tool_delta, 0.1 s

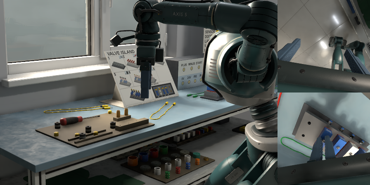R 508 391 2201, 1 100 1, 0 1 -100, 8. L 23 216 1072, 0 100 0, 8 0 100, 110. Base. Camera 475, 0 21 98, 100 -1 0

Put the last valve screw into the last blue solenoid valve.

R499500500500499558492 L500500500
